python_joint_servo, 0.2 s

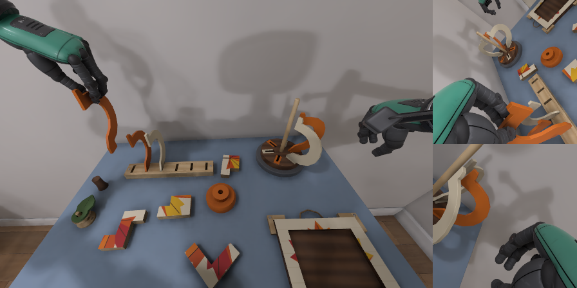R joints 154 71 -129 133 62 -71 57, 510 -251 166, 16 -23 -96, 99 9 14, 19, tips 15 30 124, 24 64 126, 6 64 125, -10 40 66, -22 40 59. L joints 68 71 -11 101 111 -104 -47, 452 348 279, 19 5 -98, -23 97 1, 0, tips 15 -41 124, 24 -55 125, 6 -55 125, -9 -40 58, -21 -40 52. Torso joints 149. Base. Head 12 28. Camera 199 19 413, 72 18 -67, 20 -98 -5
right.servo_j([2.690, 1.232, -2.250, 2.321, 1.075, -1.231, 0.993])
right.gripper.move(0.019)
right.move_thumb(0.015, 0.030, 0.124)
right.move_index(0.024, 0.064, 0.126)
right.move_middle(0.006, 0.064, 0.125)
right.move_ring(-0.010, 0.040, 0.066)
right.move_little(-0.022, 0.040, 0.059)
left.servo_j([1.195, 1.243, -0.185, 1.768, 1.933, -1.811, -0.827])
left.gripper.move(0.000)
left.move_thumb(0.015, -0.041, 0.124)
left.move_index(0.024, -0.055, 0.125)
left.move_middle(0.006, -0.055, 0.125)
left.move_ring(-0.009, -0.040, 0.058)
left.move_little(-0.021, -0.040, 0.052)
torso.move(0.149)
base.move(0.000, 0.000, 0.000)
head.move(0.209, 0.490)

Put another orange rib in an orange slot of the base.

right.servo_j([2.675, 1.591, -2.214, 2.352, 1.152, -1.074, 0.455])
right.move_little(-0.021, 0.040, 0.059)
left.servo_j([1.311, 1.181, -0.241, 1.837, 1.902, -1.809, -0.650])
left.move_thumb(0.023, -0.087, 0.091)
left.move_index(0.018, -0.030, 0.111)
left.move_middle(0.004, -0.031, 0.109)
left.move_ring(-0.009, -0.041, 0.058)
left.move_little(-0.021, -0.041, 0.052)
torso.move(0.148)
